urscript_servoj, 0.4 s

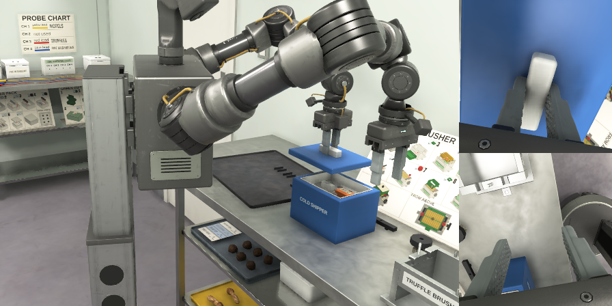R joints 137 42 -127 109 -76 30 39, 482 -348 292, 0 0 -100, -93 -36 0, 56. L joints 117 5 -113 92 -68 26 106, 526 56 214, 0 0 -100, 94 33 0, 21. Torso joints 759. Base. Camera -44 -1225 666, 19 93 -32, 98 -19 3
servoj([2.3909, 0.7323, -2.2224, 1.9071, -1.3350, 0.5293, 0.6720]) # right
rq_move(124) # right
servoj([2.0432, 0.0906, -1.9763, 1.6129, -1.1930, 0.4551, 1.8489]) # left
rq_move(205) # left
set_torso([0.759])
set_base([0.000, 0.000, 0.0000])

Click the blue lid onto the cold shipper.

servoj([2.3910, 0.7303, -2.2206, 1.9086, -1.3346, 0.5301, 0.6758]) # right
servoj([2.0050, -0.0688, -1.9476, 1.4569, -1.2110, 0.4767, 1.8956]) # left
rq_move(255) # left
set_base([0.000, 0.000, -0.0002])
